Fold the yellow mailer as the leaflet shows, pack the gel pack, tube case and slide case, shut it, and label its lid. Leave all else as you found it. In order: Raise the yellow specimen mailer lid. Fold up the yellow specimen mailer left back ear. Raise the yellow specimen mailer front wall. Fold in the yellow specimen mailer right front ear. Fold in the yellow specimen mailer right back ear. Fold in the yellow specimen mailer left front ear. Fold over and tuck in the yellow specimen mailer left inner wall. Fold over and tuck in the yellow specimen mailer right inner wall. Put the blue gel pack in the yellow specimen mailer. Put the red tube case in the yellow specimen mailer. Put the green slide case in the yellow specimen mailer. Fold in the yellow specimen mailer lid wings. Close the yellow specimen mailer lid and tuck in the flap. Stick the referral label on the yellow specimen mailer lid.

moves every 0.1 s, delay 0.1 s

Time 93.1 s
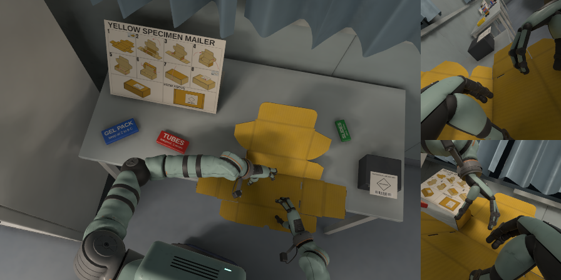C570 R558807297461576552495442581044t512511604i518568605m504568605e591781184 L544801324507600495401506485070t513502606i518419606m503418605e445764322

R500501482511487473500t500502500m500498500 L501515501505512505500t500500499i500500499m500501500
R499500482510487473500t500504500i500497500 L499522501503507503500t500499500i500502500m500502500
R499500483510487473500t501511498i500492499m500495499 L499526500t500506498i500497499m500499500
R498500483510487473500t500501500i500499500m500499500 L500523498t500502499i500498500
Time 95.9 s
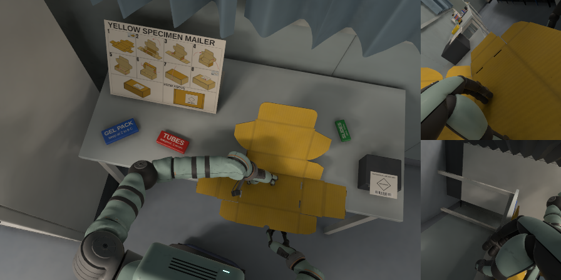C570 R560824284516553583402497520016t513525604i518553606m504554606e605764188 L545813324501600501400501501070t513502604i518419605m504419605e449768319

R500487498495500501500
R500475498489500502500 Lm501493501
R500471500486500502500e511481505 Lm500494501
R500471504486500503500m500500499e513480512 Lm500495501
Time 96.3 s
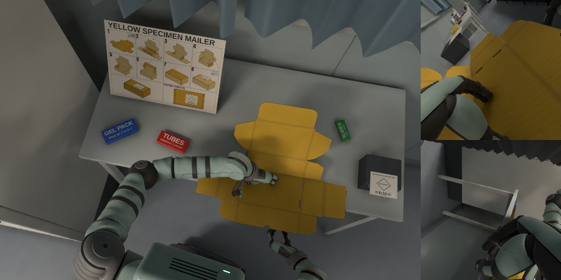C570 R560818283515562577402498521016t513525604i518553606m504554606e608759188 L545813324501600501400501501071t512502604i518419605m504417605e449768319

R500471508485500504500e516476522
R502472512484500503500e516474530
R502476515483500503500m499500500e514477533 Lt501498501m500496501
R502480516483500504500
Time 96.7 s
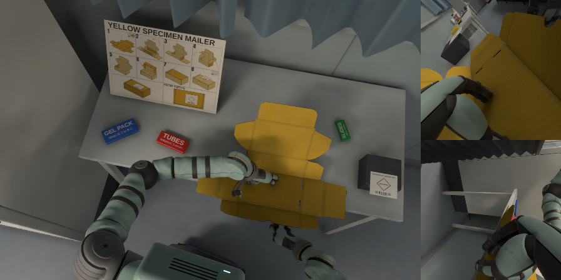C570 R561809285512577563402499521015t513525604i518553606m504554605e613751196 L545813324501600501400501501071t512502604i518419605m504417605e449768319

R502483516484502505500
R502485517486505505500m499500500 Lm500497500
R502488516487507506500 Lt501495500i500503500m500501500
R502491516488510507500 Lt501490501i500507501m500503500
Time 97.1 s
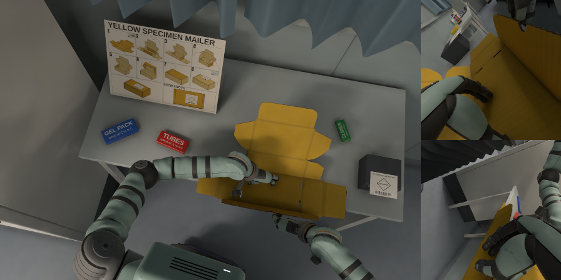C570 R561802291509590542403498525015t513525604i518553606m504553605e617745209 L545813324501600501400501501071t512502605i518419605m504418605e449768319

R502493518489512507500 Lt501486501i500509501m500505501
R502496520491513506500m499500500 Lt501487501i500506501m500505501
R503499521494515505500 Lt501490501i500504501m500504501
R503502521496516505500 Lt501494500i500502500m500503500
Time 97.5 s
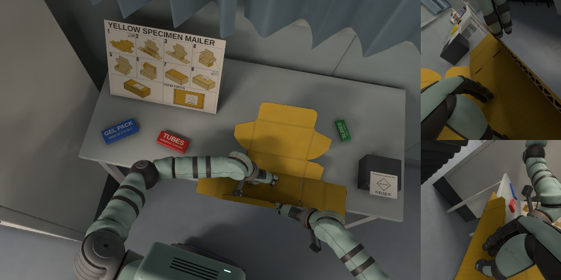C570 R563800299505597523410494544015t513525604i518553606m503553605e616746219 L545813324501600500400501501067t512500605i518422606m503418605e449767319

R502506521498516504500 Lt501496500i500501500
R502508519500515503500 Lt501498500i500500499m500502500
R501505512501510502500m500502501 Lt501499501i500499500
Lt501500501
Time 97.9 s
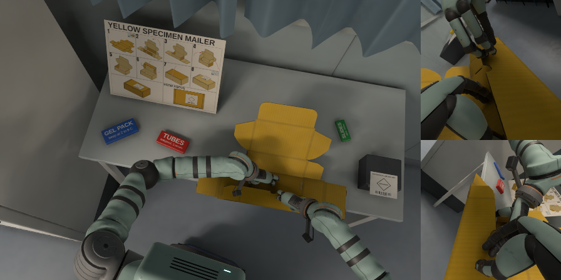C570 R564802307504598520422490561015t513525604i518553606m503552604e615750222 L545813324501600500400501501067t512500604i517422606m503418605e449767319

Rm500503502 Lt501500500
R500500500m500504502 Li500498500
R500500499500501500500
R498497493500507501500 Lt501501500
